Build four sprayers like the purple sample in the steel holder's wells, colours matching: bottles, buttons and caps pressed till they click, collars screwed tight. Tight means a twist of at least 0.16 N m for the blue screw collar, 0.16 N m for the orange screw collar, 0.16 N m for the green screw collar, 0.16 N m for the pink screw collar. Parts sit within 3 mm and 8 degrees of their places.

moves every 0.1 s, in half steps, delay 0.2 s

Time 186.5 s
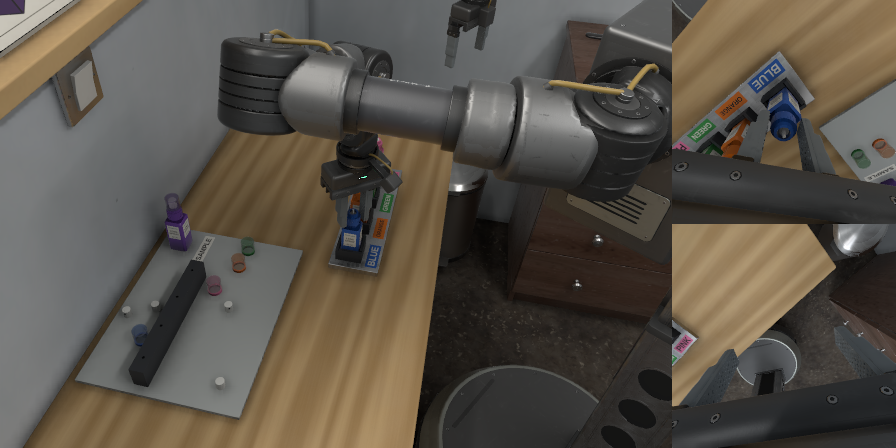C543 R579656558500600500569500573110e637569564 L513680446500600500409500458027e481586401

L500500500500500500495
L500500500500518500500
L500500500500560500500e501492503
L500500500500598500500
L500500500500616500500
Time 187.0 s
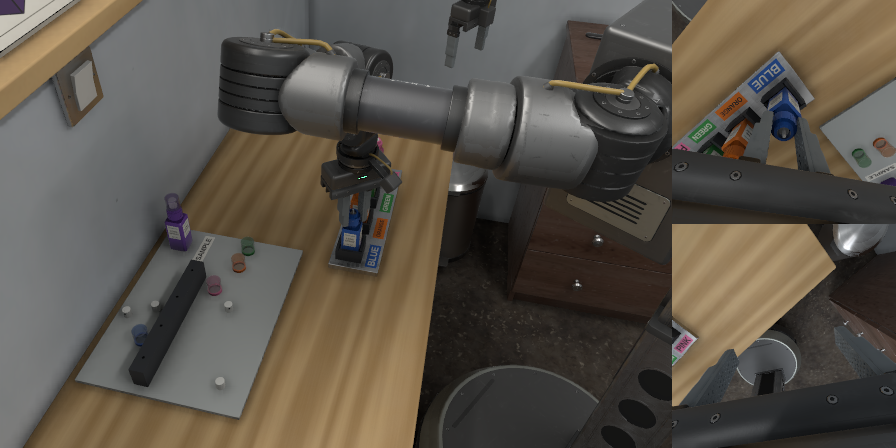C543 R579656558500600500569500573110e637569564 L513680446500600500408500462026e481586401

L500500500500620500500e501490503
L500500500500620500500
L500500500500620500500
L500500500500620500500
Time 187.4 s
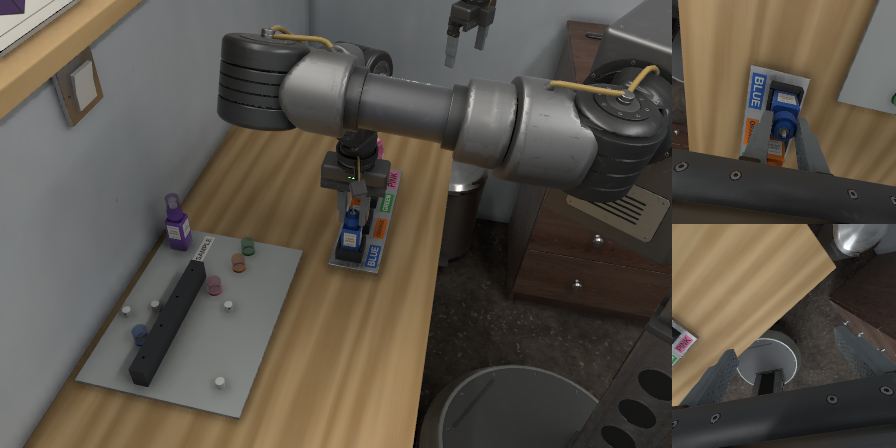C543 R579656558500600500569500573110e637569564 L513680446500600500406500533026e482584402

L500500500498622499500e503492508
L500500500500622500500
L501500498500620500500
L501500498500620500500e501492503
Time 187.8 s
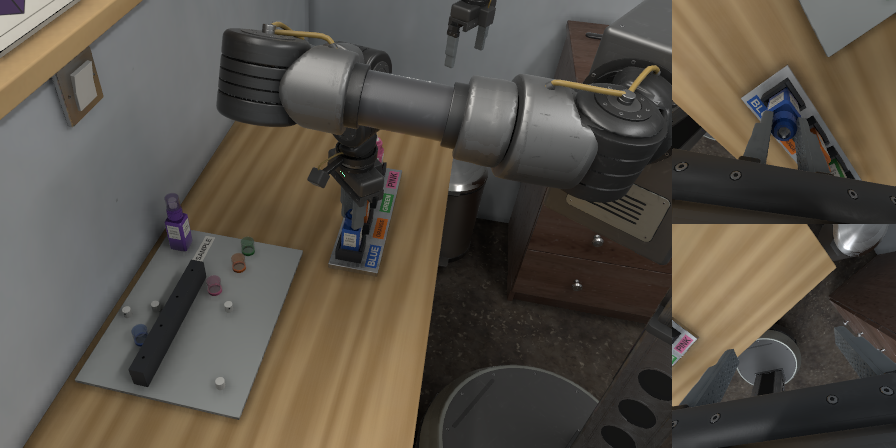C543 R579656558500600500569500573110e637569564 L513680446500600500471500596026e482583402

L501500498500622500500
L503500499500622500500
L501500498499622502500e504492510
L501500498500622500500
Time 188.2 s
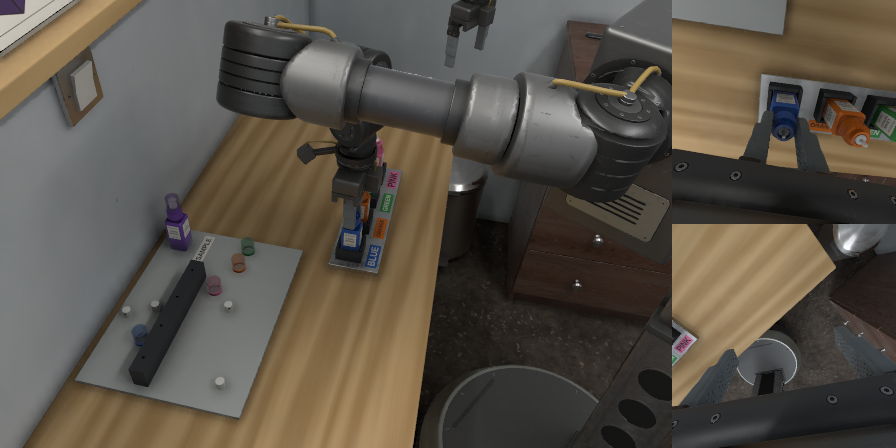C543 R579656558500600500569500573110e637569564 L513680446500600500542500591026e482582403

L501500498500620500500
L501500498500620500500e501492503
L501500498499620502500
L501500498499622502500
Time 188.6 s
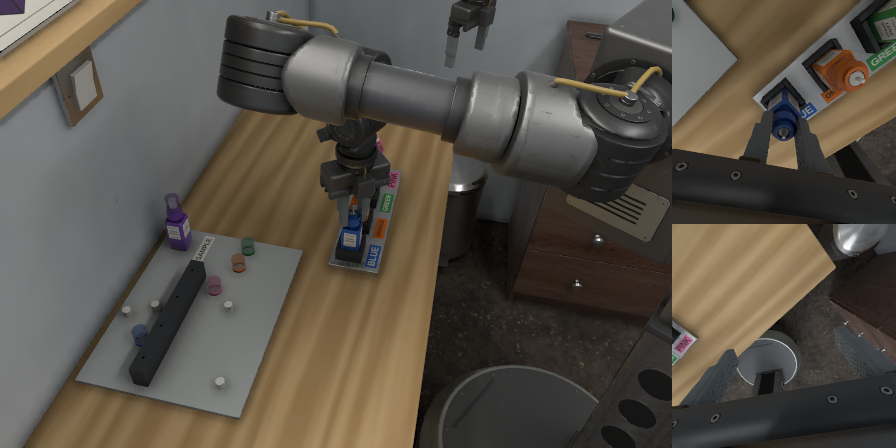C543 R579656558500600500569500572110e637569564 L513680447500600500596500529026e482580403

L501500498500620500500e504494506
L501500498500620500500
L501500498500620500500
L501500498499622502500e503492508
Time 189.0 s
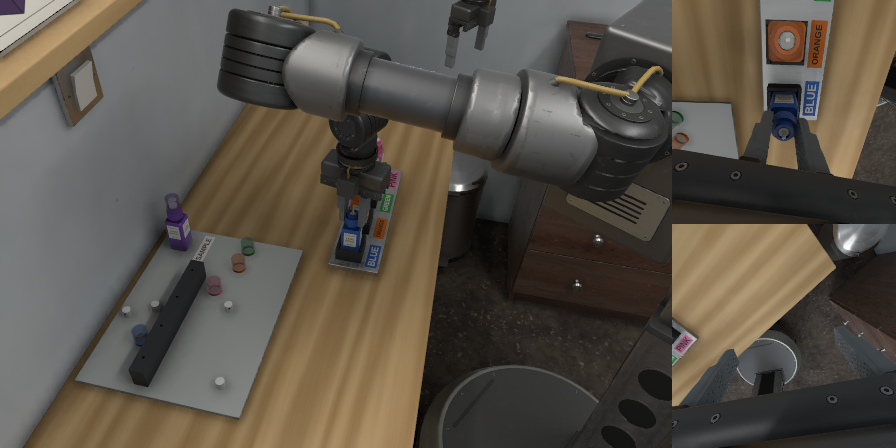C543 R579656558500600500569500573110e637569564 L513680446500600500580500440026e483579404

L501500498499622502500
L499500497500620500500
L499500497500602500500e504492506
L500500500500560500500
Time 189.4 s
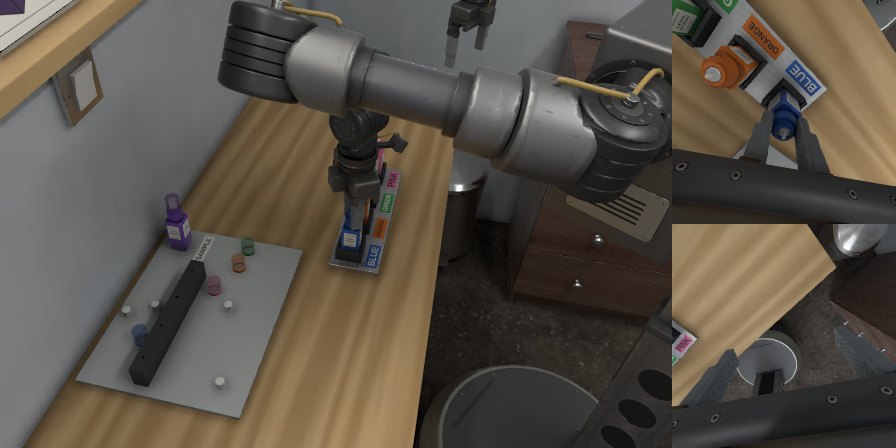C543 R579656558500600500569500573110e637569564 L513680446500600500509500400026e483577405

hold
L500500500
hold
L500500500500500500510
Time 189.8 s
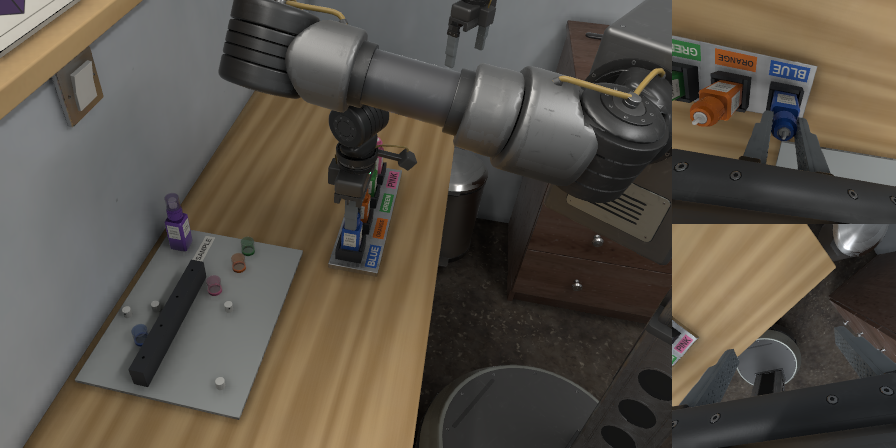C543 R579656558500600500569500573110e637569564 L513680446500600500473500404026e483576406

L500500500500500500508
hold
hold
L500500500500498500500
L500500500500464500500
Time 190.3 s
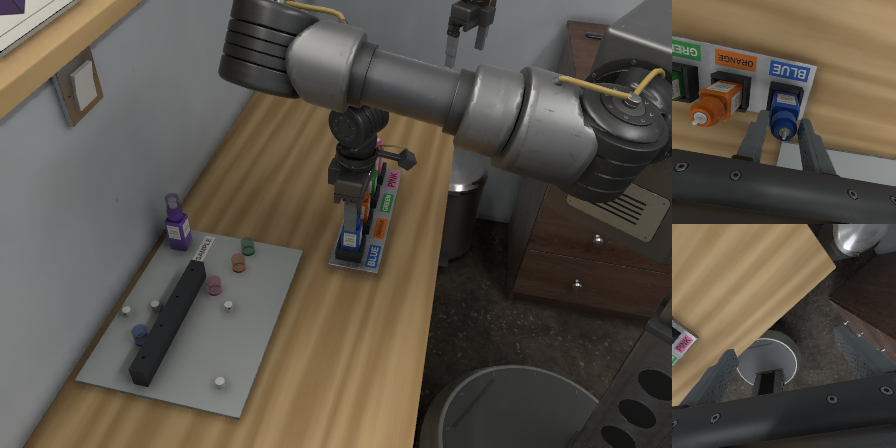C543 R579656558500600500569500573110e637569564 L513680446500600500473500404034e483576406

L500500500500418500500
L500500500500388500500
L500500500500380500500e500504500
L500500500500380500500
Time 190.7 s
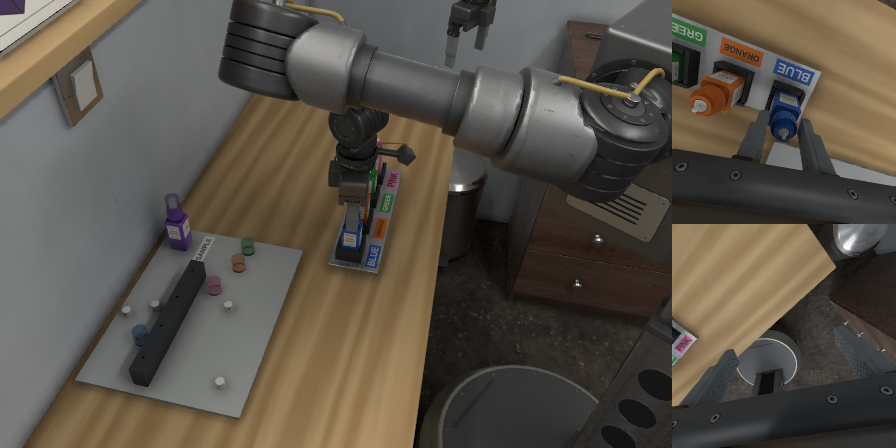C543 R579656558500600500569500573110e637569564 L513680446500600500508500400034e483578405

L500498500500380500500
L500500500500380500500
L501500498500380500500e499506497
L500500500500380500500
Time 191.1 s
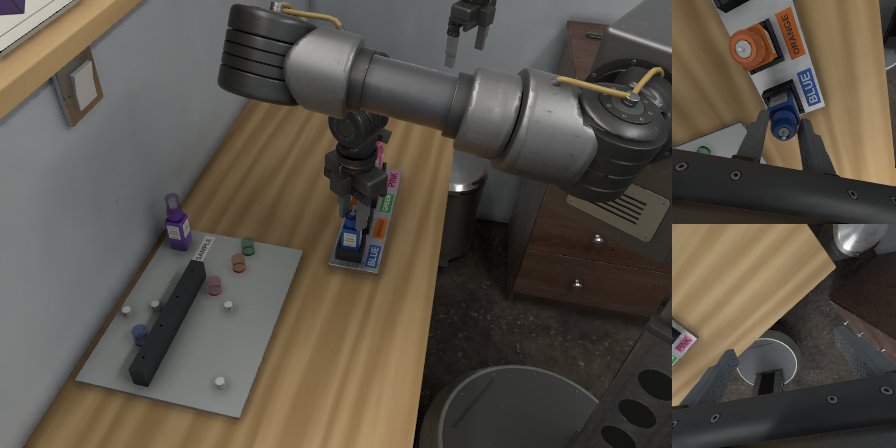C543 R579656558500600500569500573110e637569564 L513680446500600500579500439034e483579404

L500498500500380500500
L500500500500380500500
L501500498500380500500e499504497
L500500500500380500500
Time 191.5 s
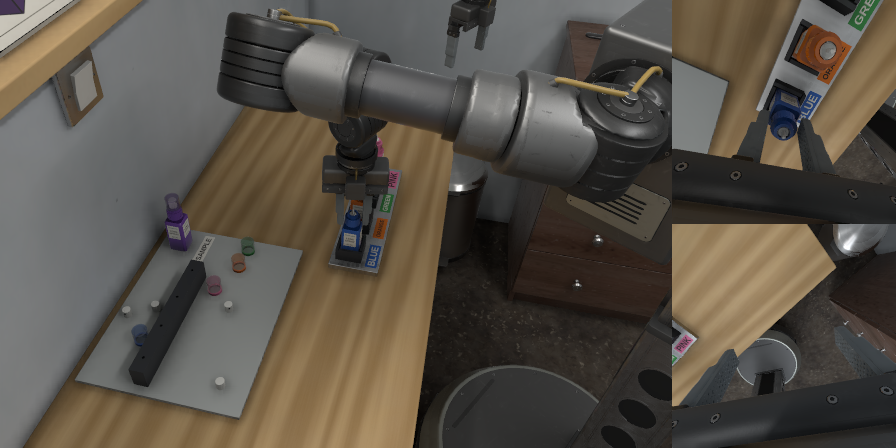C543 R579656558500600500569500573110e637569564 L513680446500600500598500518034e482581403

L500500500500380500500
L500500500500378500500
L498500499500378500500e502506501
L500500500500380500500
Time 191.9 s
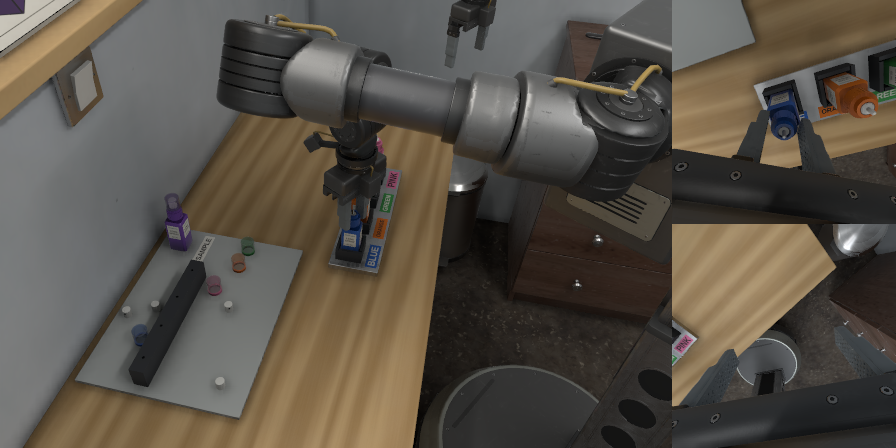C543 R579656558500600500569500573110e637569564 L513680446500600500562499579034e482582403

L501500498498380499500
L502498501500380500500e498502499
L501500498500380500500
L500500500500380500500
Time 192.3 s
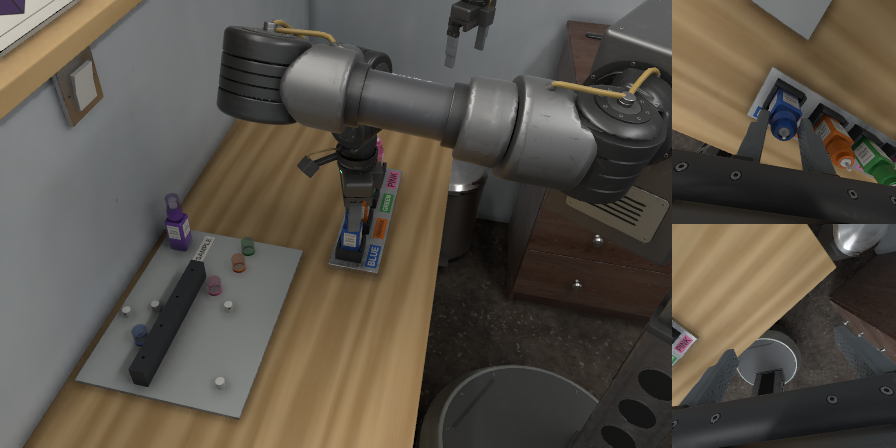C543 R579656558500600500569500573110e637569564 L513680446500600500483500599034e482583402

L500500500500380500500
L500500500500380500500e500504500
L501500498500380500500
L500500500500380500500
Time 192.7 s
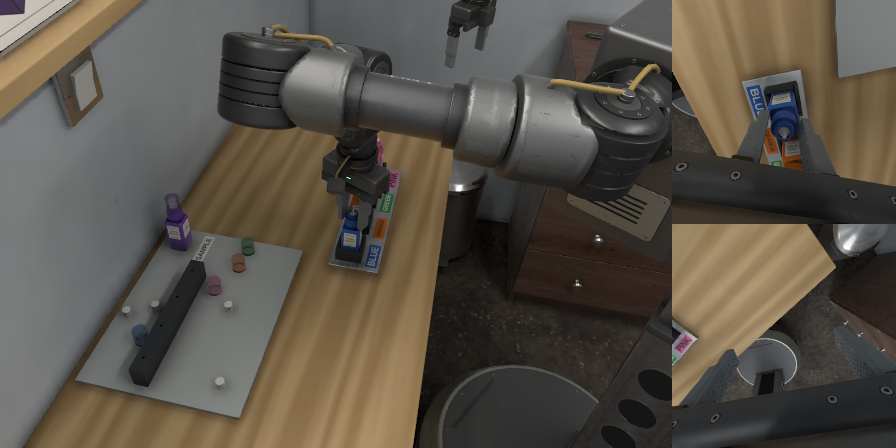C543 R579656558500600500569500573110e637569564 L513680446500600500410500545034e481585402

L500500500500382500500e499508497
L500500500501416498500
L500500500500462500500
hold
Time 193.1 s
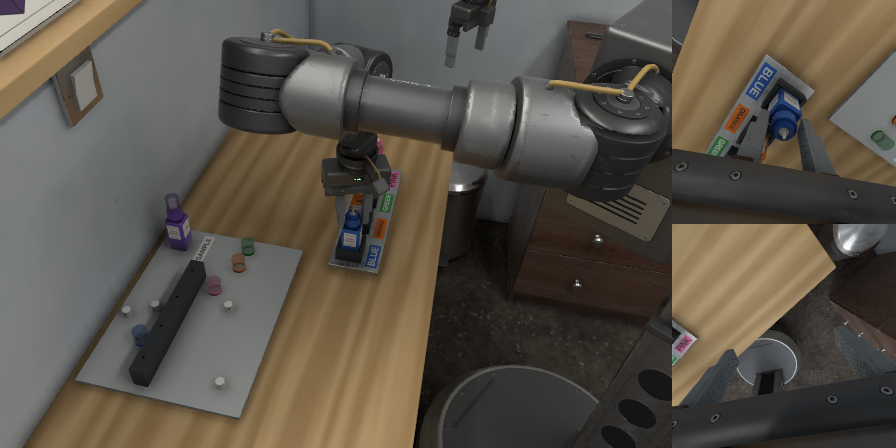C543 R579656558500600500569500573110e637569564 L513680446500600500403500474034e481586402

L503500499500500500500
hold
L500498500500500500482
hold
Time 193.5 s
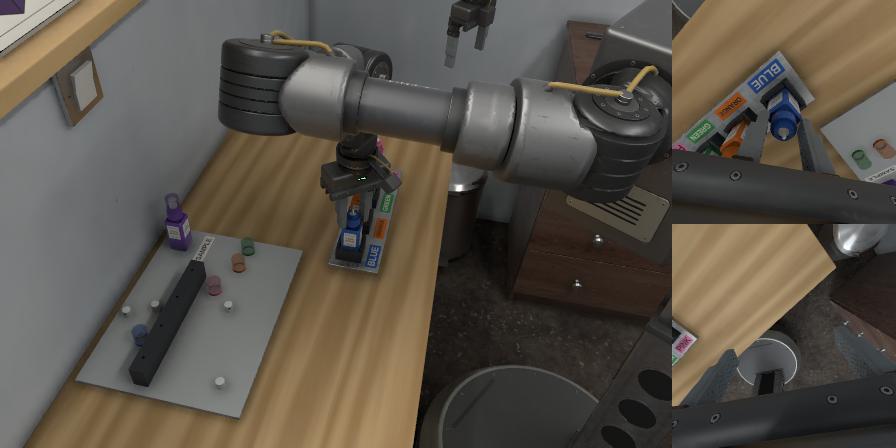C543 R579656558500600500569500573110e637569564 L513681446500600500409500458034e481586402

L500500500
hold
L500500500500516500500
L500500500500556500500e501494503
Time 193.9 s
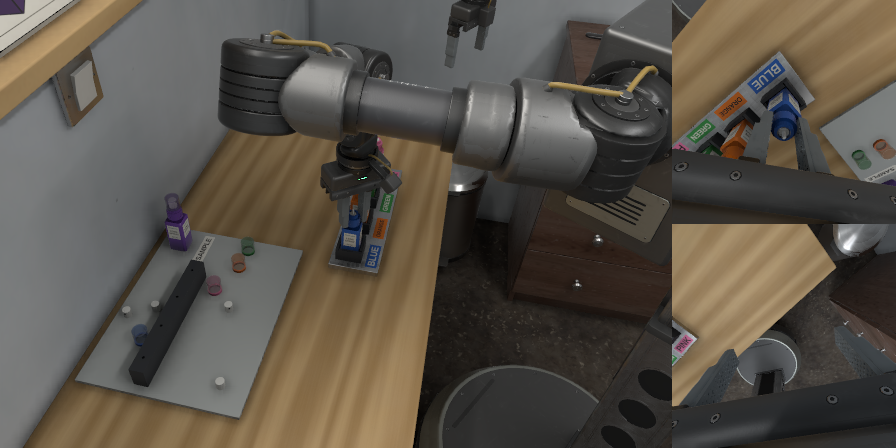C543 R579656558500600500569500573110e637569564 L513680446500600500409500458026e481586402

L500500500500592500500
L500500500500610500500
L500500500500612500500e501492503
L500500500500612500500
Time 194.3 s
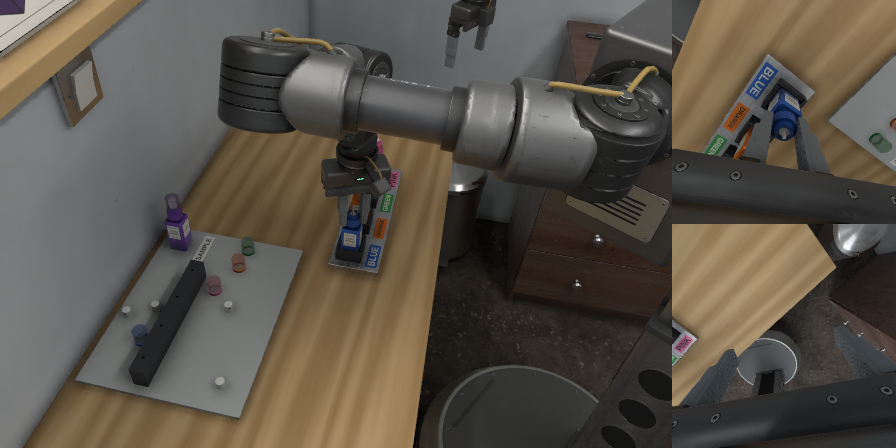C543 R579656558500600500569500573110e637569564 L513680446500600500400500490026e481585402

L500500500500614500500
L500500500500612500500e500494500
L500500500500612500500
L500500500500612500500
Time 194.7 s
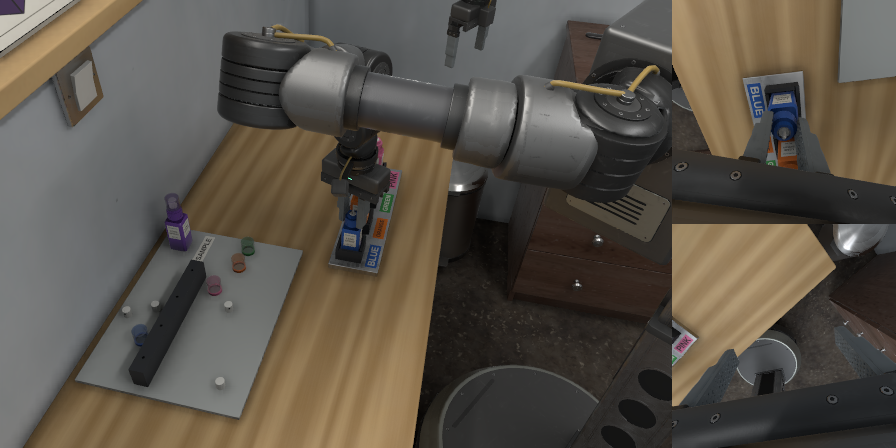C543 R579656558500600500569500573110e637569564 L513680446500600500429500571026e482584402

L500500500498612499500e503494508
L501500498500612500500
L501500498500612500500e502488505
L501500498499614502500
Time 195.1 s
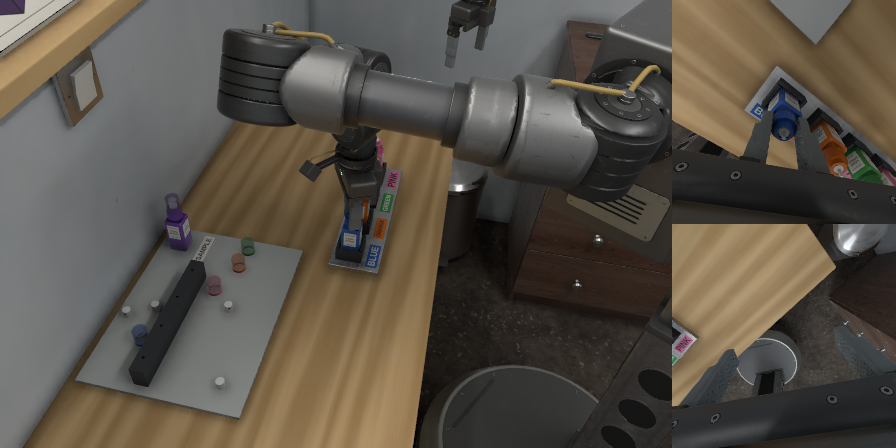C543 R579656558500600500569500573110e637569564 L513681446500600500489500599026e482583402

L501500498499614502500
L501500498500614500500
L501500498500612500500e504494506
L501500498499612502500
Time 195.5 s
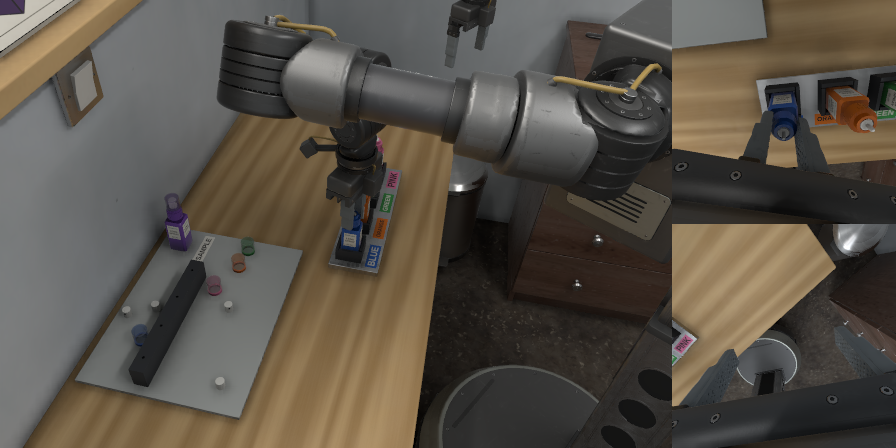C543 R579656558500600500569500572110e637569565 L513681446500600500569500572026e482582403

L501502498499614502500
L501502498499612502500e504492510
L501500498499612502500
L501500498500612500500
